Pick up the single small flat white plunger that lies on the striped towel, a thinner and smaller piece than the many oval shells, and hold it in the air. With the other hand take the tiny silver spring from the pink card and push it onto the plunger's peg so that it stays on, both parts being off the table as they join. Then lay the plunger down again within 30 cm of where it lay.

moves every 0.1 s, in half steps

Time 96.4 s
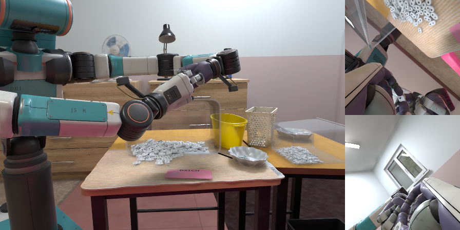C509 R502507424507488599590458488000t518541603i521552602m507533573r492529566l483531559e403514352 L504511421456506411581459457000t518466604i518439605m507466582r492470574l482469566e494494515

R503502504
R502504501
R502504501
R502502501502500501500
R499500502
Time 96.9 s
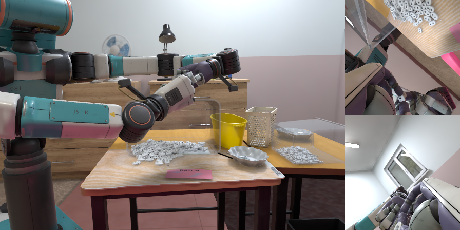C509 R503508424507487599590458488000t518541603i521552602m507533573r492529566l483531559e404514352 L504511421456506411581459457000t518466604i518439605m507466582r492470574l482469566e494494515

hold
hold
hold
R500500500499500502500
R500500500501500503500
R500500500504500506500
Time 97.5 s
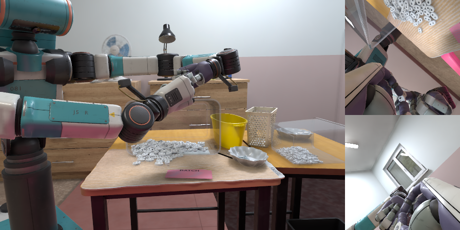C509 R503508424507487599590459488000t518541603i521552602m507533573r492529566l483531559e404514352 L504511421456506411581459457000t518466604i518439605m507466582r492470574l482469566e494494515

R500500500505498507500
R500500500504498506500
L498498499500498500500
hold
L499498502
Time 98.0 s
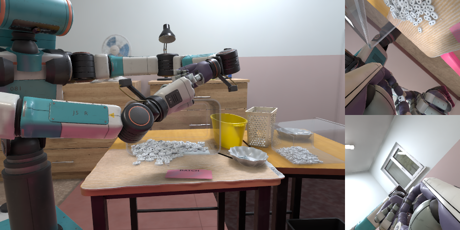C509 R503509424507485599592464488000t518541603i521552602m507533573r492529566l483531559e404514352 L504511421457506410581459458000t518466604i518439605m507466582r492470574l482469566e494494515

hold
hold
R498500499
R498502499
hold
hold
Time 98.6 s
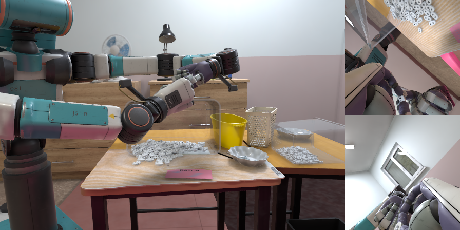C509 R503509424507485599592464488000t518541603i521552602m507533573r492529566l483531559e404514352 L504511421457506410581459458000t518466604i518439605m507466582r492470574l482469566e494494515

hold
hold
R501500503
hold
hold
Rt500502499i499498499m500500501r499500500
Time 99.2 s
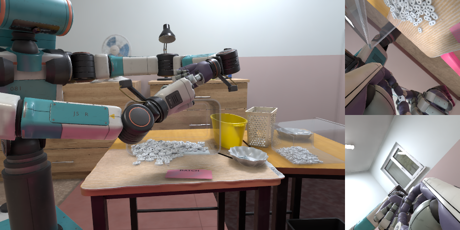C509 R503509424507485599592464488000t518541603i521552602m507533573r492529566l483531559e404514352 L504511421457506410581459458000t518466604i518439605m507466582r492470574l482469566e494494515

Ri499499499m500500503r499500501l501500503
Rm500501504r499500502
R498498499r500500502l501501504
Rm500501503
R497498496r500500501
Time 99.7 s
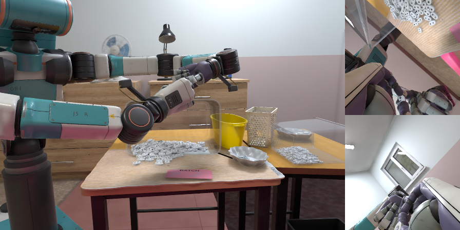C509 R503509424507485599592464488000t517541603i520553602m507533577r492529569l483531562e404514352 L504511421457506410581459458000t518466604i518439605m507466582r492470574l482469566e494494515

R496498494i500498499
R493498492l501500501
R492498489t501503499m500500499r500500498l501500500
R492498489501500503500t500502499
R495500493502502510500t500497501i499503501m500500502r499501501l501500502
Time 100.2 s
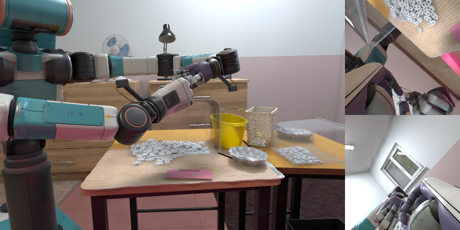C509 R501509422507484598593464487000t518541603i520553602m507534577r492529569l483531562e402514350 L504511421457506410581459458000t518466604i518439605m507466582r492470574l482469566e494494515

R497500496503504517500t500492500i498511503m499502507r499501506l500500502
R497500496506504525500t499489499i498514503m499502507r499501507l500500506
R496500498508504530500t500490500i498512502m499502507
R497502496509506533500t500493502m500501503r500501503
R496502498509506533500t501496501m500501502l500501502
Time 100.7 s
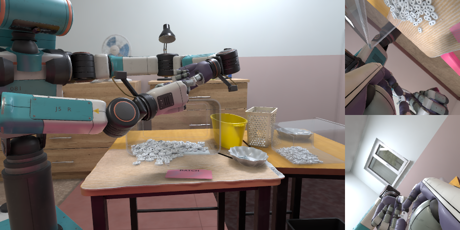C509 R501510421516481597598489482007t517529604i518567605m506536586r491531577l482531568e397512346 L504511421457506410581459458000t518466604i518439605m507466582r492470574l482469566e494494515

R496500498508506535500l500501502
R498500499508506535500
R498500499507506532500l500501502
R497500501507506532500
R497500501509506533500
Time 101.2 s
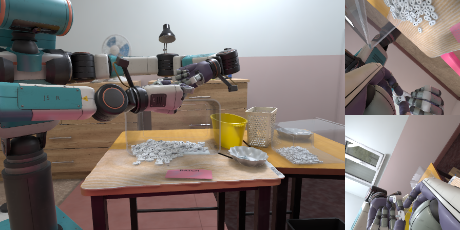C509 R501510420528481594595522477010t518527604i517568605m506536587r491531578l482532570e394508343 L504511421457506410581459458000t518466604i518439605m507466582r492470574l482469566e494494515

R497500501509504533500
R499498502507504532500
R499498502506506534500
R499500502506506534500
R498498504509506533500
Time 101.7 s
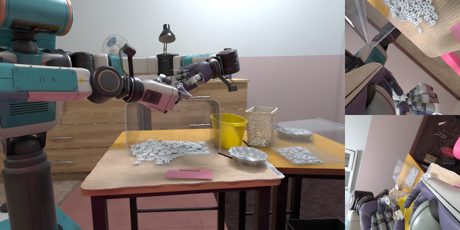C509 R501511420538485591581553475010t518527604i517568605m506536587r491531578l482532570e393500341 L504511421457506410581459458000t518466604i518439605m507466582r492470574l482469566e494494515

R500498504509506533500
R501498503507506532500
R501498503506506534500
R500498504508504535500
R500496504509504533500
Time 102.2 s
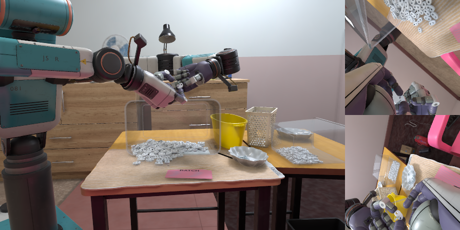C509 R502511421547492588558578476010t518527604i517568605m506536587r491531578l482532570e395491343 L504511421457506410581459458000t518466604i518439605m507466582r492470574l482469566e494494515

R501496503507506532500
R501498503507506532500
R500498504508506530500
R498498504505504522500e509482509
R499498502503502512500
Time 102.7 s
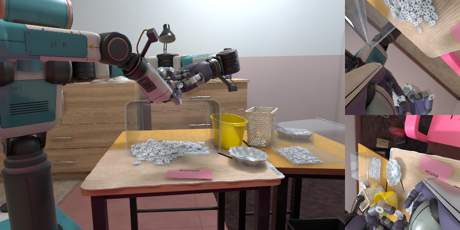C509 R502511422553500585533592480010t518527604i517568605m506536587r491531578l482532570e398486345 L504511421457506410581459458000t518466604i518439605m507466582r492470574l482469566e494494515

hold
hold
R501498503498500499500
hold
R503498504497500501500
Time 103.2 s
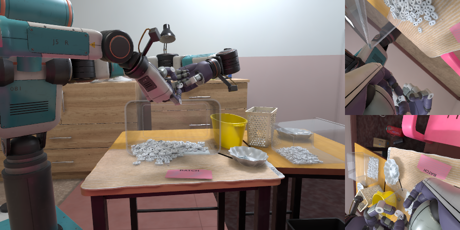C509 R502511422553501585531593480010t518527604i517568605m506536587r491531578l482532570e399485346 L504511421457506410581459458000t518466604i518439605m507466582r492470574l482469566e494494515

R504500506496500500500
R505500509
R505498509498502499500
R503498508496502500500
R503498508
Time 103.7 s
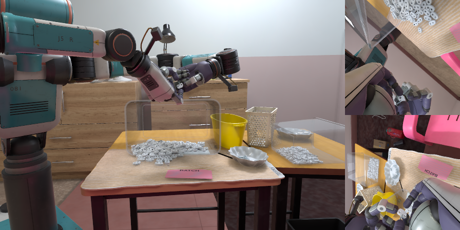C509 R504511424553504584531592476010t518527604i517568605m506536587r491531578l482532570e401483348 L504511421457506410581459458000t518466604i518439605m507466582r492470574l482469566e494494515

R504498506
R502500505498502499500
R500500504
R500498504
hold
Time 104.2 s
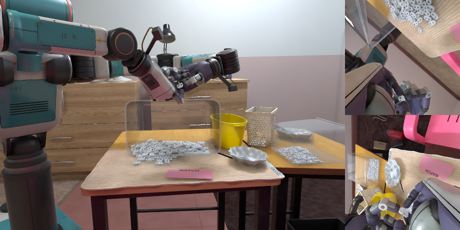C509 R504511425554505584531592475010t518527604i517568605m506536587r491531578l482532570e402481349 L504511421457506410581459458000t518466604i518439605m507466582r492470574l482469566e494494515

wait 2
Rt499501500
Rt500504499i501496499m500499499r500500499l501500500
Rt500501500i500499500m500500501r500500499l500500501
Rt500502499i500497499m500500499
Rt500506498i501494497m500499497r500499496l501500498
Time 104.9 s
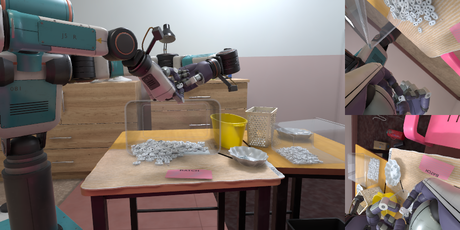C509 R504511425554505584531592475007t518529604i518566605m506536586r491532578l482532570e402481349 L504511421457506410581459458000t518466604i518439605m507466582r492470574l482469566e494494515

Rt500499500i500499500m500501500r500499500l500501501
Rt500499501i500501501r500500501
Rt500497502i499503502m500501502r500500501
Rt500499501
hold
hold
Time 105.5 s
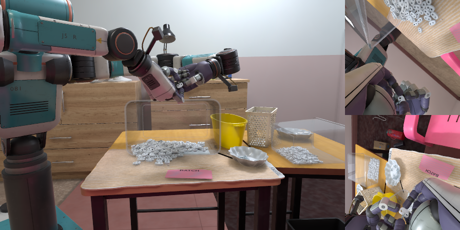C509 R504511425554505584531592475007t518530604i518566605m506537586r491531578l482532571e402481349 L504511421457506410581459458000t518466604i518439605m507466582r492470574l482469566e494494515

R500498500497500501500
R500498500495502502500
R499498502494504504500
R497498501493504505500
R498500499492504507500
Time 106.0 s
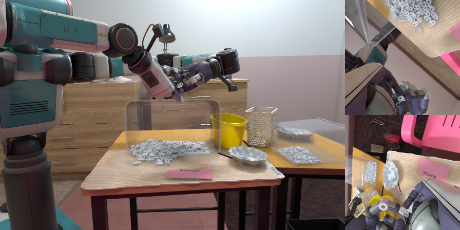C509 R504511425556511582527591469007t518530604i518566605m506537586r491531578l482532571e402478350 L504511421457506410581459458000t518466604i518439605m507466582r492470574l482469566e494494515

R500500500491504505500
R499500502494504504500
R499498502496502503500
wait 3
Rt500501499i500499499
Rt500504498i501496498m500499499r500500498l501500499
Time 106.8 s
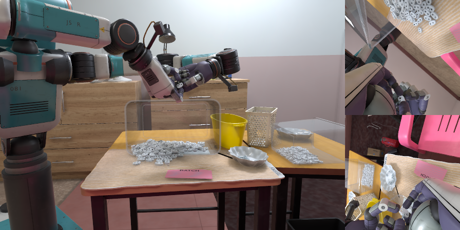C509 R505511425557516580524591465007t518530604i518566605m506537586r491531578l482532571e403475352 L504511421457506410581459458000t518466604i518439605m507466582r492470574l482469566e494494515

R497500501t500501500i500498500m500500501r500500499l501500500
Rt500502500i500498500m500499500
R500500500t501505499i501495498m500499497r500499496l501499498
Rt500501500i500501500m500501500r499500500l500500501
Rt500499501i500501501m500501501r500500501
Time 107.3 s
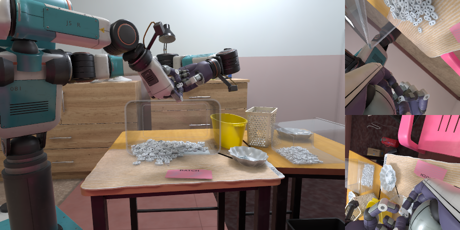C509 R504511425557516580524591465000t518533603i519562604m507535585r491531576l482532569e403475352 L504511421457506410581459458000t518466604i518439605m507466582r492470574l482469566e494494515

hold
hold
R498500499t500501499i500499499
R500502500t500504498i500496498m500499499r500500498l501500499
R500502500t500507497i501493496m500498496r500499496l502499496
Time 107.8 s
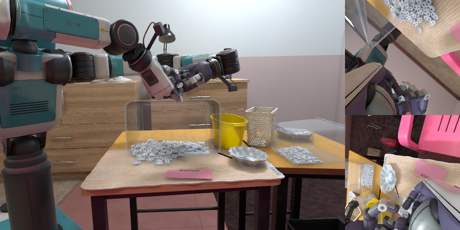C509 R504512425557516580524591465002t518532604i518563604m507536586r492531578l482532570e403475352 L504511421457506410581459458000t518466604i518439605m507466582r492470574l482469566e494494515

Rt500508497i501493497m500498496
Rt500500501i500501501m500501502r500500501l500501502
Rm500501503l500501502
Rt500496501i499504501
Ri499503501m500501501l500501502
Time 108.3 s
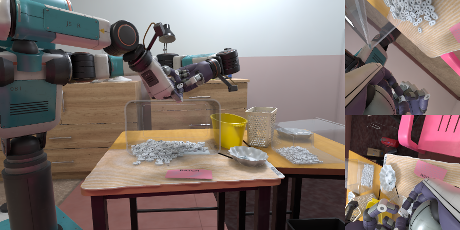C509 R505512425557516580524591465002t518533604i518563605m507536586r492531578l482532569e403475352 L504511421457506410581459458000t518466604i518439605m507466582r492470574l482469566e494494515

R499496502
Rt500497500i500502500
Rt500498500
Rt500497500i500503500
hold
hold
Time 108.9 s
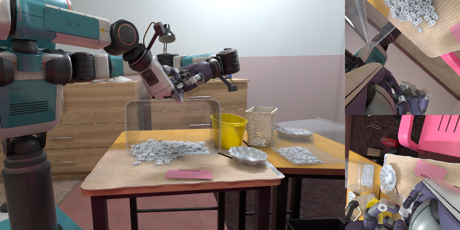C509 R505511425557516580524591465010t518528604i518568605m507536587r492531579l482533570e403475352 L504511421457506410581459458000t518466604i518439605m507466582r492470574l482469566e494494515

hold
R498498499
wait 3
R495498493e493492497
R490496484
R482492469
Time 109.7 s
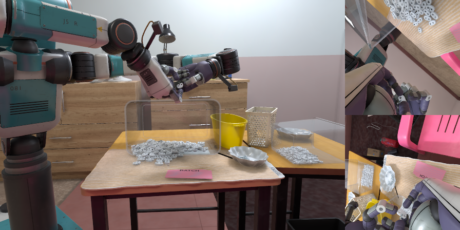C509 R503511423557516580524591465010t518527604i518568605m507536587r492531579l482533570e401474351 L504511421457506410581459458000t518466604i518439605m507466582r492470574l482469566e494493515

R472492451 L498502499
R460488432 L494504499502504496500
R450486420 L487506500502506492500
R441488419e423508452 L475514497502512487500
R438490421e419506457 L465524499502516483500
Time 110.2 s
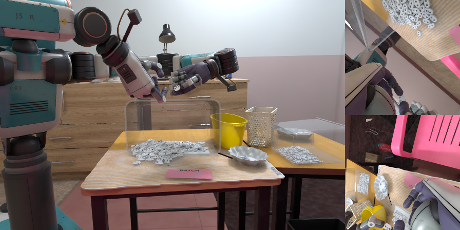C509 R492508405558516580524591465010t518527604i518568605m507536587r492531579l482533570e385476339 L501513421452509413577455454000t518466604i518439605m507466582r492470574l482469566e494493515

R438490421 L457530497502520477500
R438490421 L453534497504524473500
R438492421 L453534495504524473500
R438490421 L460534496504524473500
R437490423e422514482 L463534498504524473500
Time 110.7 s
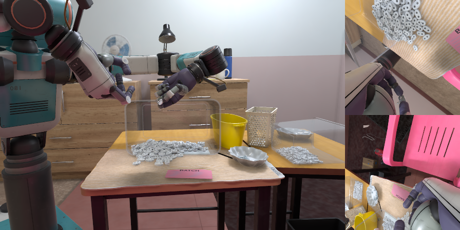C509 R474506383558516580524591465010t518527604i518568605m507536587r492531579l482533570e362482330 L488523420439525425552441438000t518466604i518439605m507466582r492470574l482469566e495493513

R438492421e422514487 L465534499505524471500
R438492421e422514491 L470534499505524471500
R437490423 L472532498504524473500
R444490431 L476532499504524473500
R453494440 L478532500504524473500
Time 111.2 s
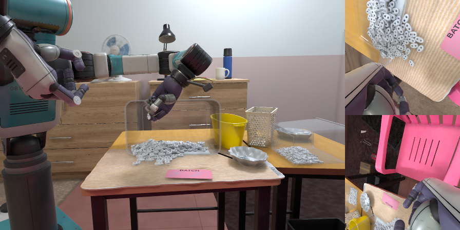C509 R457504361558516580524591465010t518527604i518568605m507536587r492531579l482533570e342486328 L480534421432545442519434427000t518466604i518439605m507466582r492470574l482469566e496492508

R467496458 L482530500504524473500
R481496475 L487528498504524473500
R491496491 L490528497504524473500
R496500498 L490526497502524472500
L490524497502524472500
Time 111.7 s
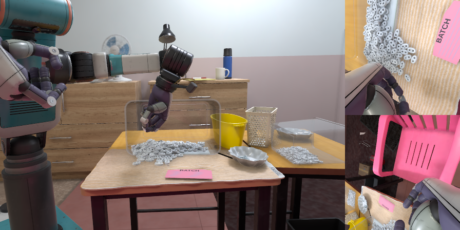C509 R452503355557516580524591465010t518527604i518568605m507536587r492531579l482533570e337487328 L476543421435564459484436425000t518466604i518439605m507466582r492470574l482469566e498491502

L495524497504524473500
L497522496504524473500
L497520496504524473500e503484470
L498518495504524473500e503486470
L501516494505524471500
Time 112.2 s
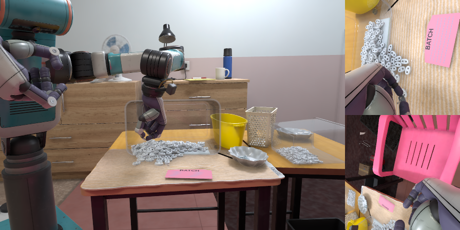C509 R452503355557516580524591465010t518527604i518568605m507536587r492531579l482533570e337487328 L476550420446581476452447430000t518466604i518439605m507466582r492470574l482469566e499488494

L501516494504524473500
L502512492502524472500
L503510490502524472500
L501510489504524473500
L500506487504524473500
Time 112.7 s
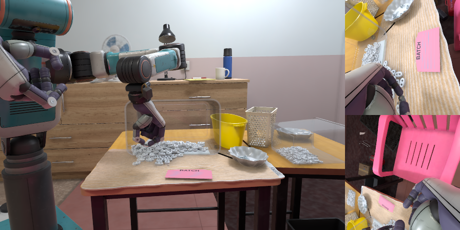C509 R452503355557516580524591465010t518527604i518568605m507536587r492531579l482533570e337487328 L477554418465593490425466443000t518466604i518439605m507466582r492470574l482469566e499487485

L501504485502524472500
L502502483502524472500
L500500482504524473500e495486455
L497498479504524473500e494484453
L496496480504522473500e493488454
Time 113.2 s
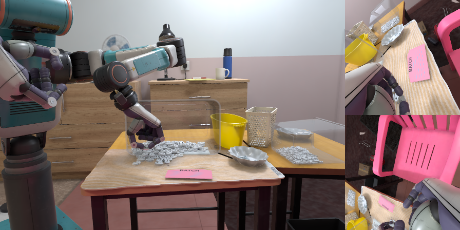C509 R452503355557516580524591465010t518527604i518568605m507536587r492531579l482533570e337487328 L478555413489599499408490463000t518466604i518439605m507466582r492470574l482469566e498484473

L498498486502516481500e492492465
L500498491502510487500e496494480
hold
L498500499498502499500
hold
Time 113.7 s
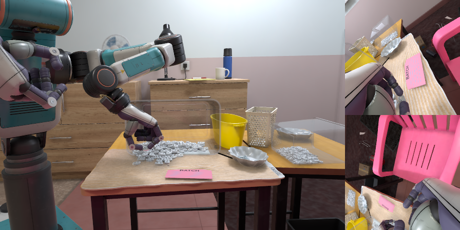C509 R452503355557516580524591465010t518527604i518568605m507536587r492531579l482533570e337487328 L478555411500600500404500471000t518466604i518439605m507466582r492470574l482469566e497483468

L500498500500500500500
L500500500
L499508502
L499520502
L500536500
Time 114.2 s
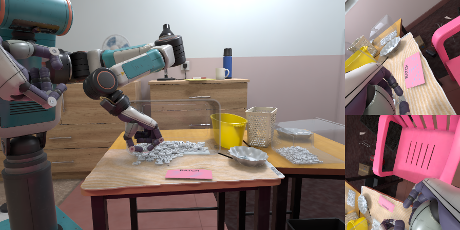C509 R452503355557516580524591465010t518527604i518568605m507536587r492531579l482533570e337487328 L478557411500600500404500471000t518466604i518439605m507466582r492470574l482469566e497484468

L500548500
L499550502
L499546502
L500536500e498516490
L500528500
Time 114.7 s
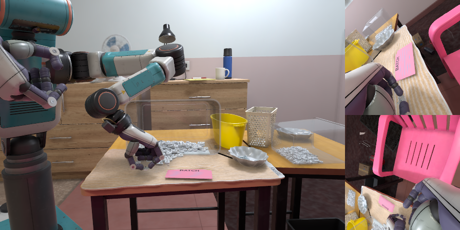C509 R452503355557516580524591465010t518527604i518568605m507536587r492531579l482533570e337487328 L478570411500600500404500471000t518466604i518439605m507466582r492470574l482469566e497491465

L500518500
L500512500
L499506502
L499504502
hold
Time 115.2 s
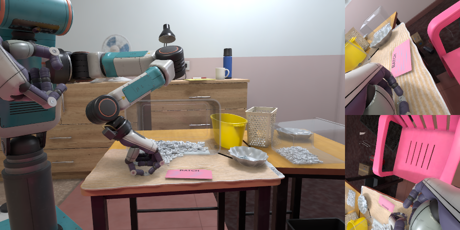C509 R452503355557516580524591465010t518527604i518568605m507536587r492531579l482533570e337487328 L478573411500600500404500471000t518466604i518439605m507466582r492470574l482469566e497493464

L500500500
hold
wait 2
Li500501500m500500499
L500500500t500499500m500500499
Lt500501500i500499500m500500501
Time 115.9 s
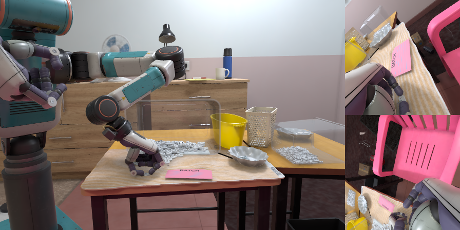C509 R452503355557516580524591465010t518527604i518568605m507536587r492531579l482533570e337487328 L478573411500600500404500471000t518466604i518439605m507466581r492470574l482469566e497493464

Lm500500501
Lt500502500
Lt500502500i500498500
Lt500504500i499496500m500499502r500499502l500500502
Lm500499503r500499503
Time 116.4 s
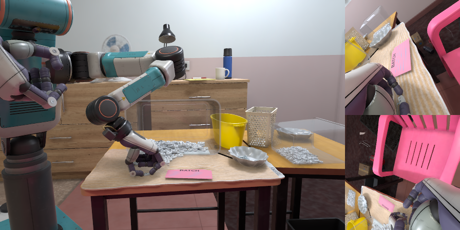C509 R452503355557516580524591465010t518527604i518568605m507536587r492531579l482533570e337487328 L478573411500600500404500471003t518469604i518436605m507466583r492470574l482469566e497493464

Ll500499502
Li500499500m499499502r499499502l500499502
Lm499499502l500499502
L499494502l500499502
L499488502m500499501
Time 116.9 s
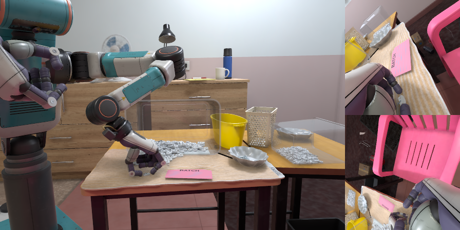C509 R452503355557516580524591465010t518527604i518568605m507536587r492531579l482533570e337487328 L478573411500600500404500471007t518471604i518434605m506464586r491468578l482468569e497493465

L500478500
L500466500
L498448499
L500434500e499460511
L499428502e498454513
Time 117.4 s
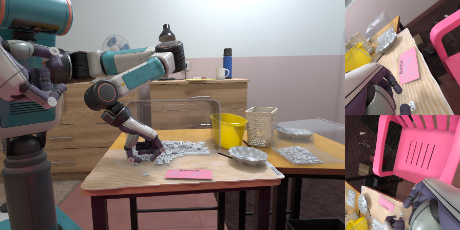C509 R452503355557516580524591465010t518527604i518568605m507536587r492531579l482533570e337487328 L478562411500600500404500471007t518471604i518434605m506464587r491468578l482468570e497487467

L500430500e494446508
L500444500e491444505
L498458499e491460500
L499478502
hold
